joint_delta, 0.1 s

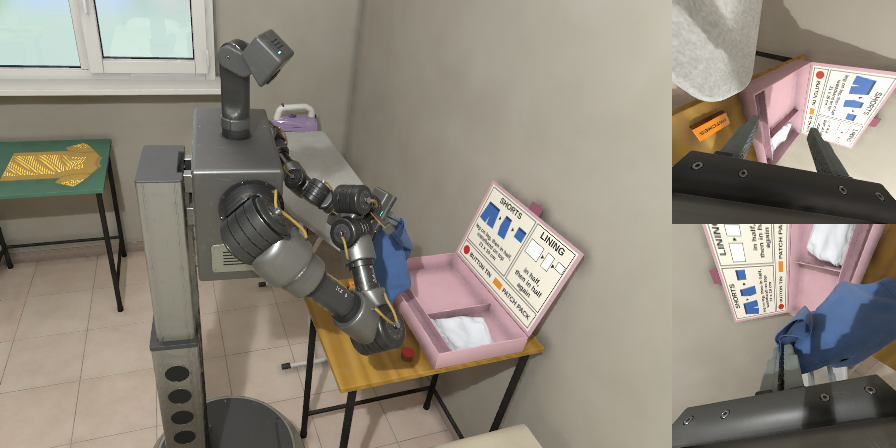R joints 44 8 -63 139 23 -107 -66, 464 10 378, 73 41 -55, -48 -27 -83, 4. L joints 33 63 -81 132 20 -50 -33, 478 257 186, 80 -26 -54, 52 -16 84, 67. Torso joints 854. Base. Camera 4 -1035 1049, 23 82 -53, 97 -22 9

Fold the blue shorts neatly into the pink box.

R510495535508535543434499 L457497510477578572426500 B500500500
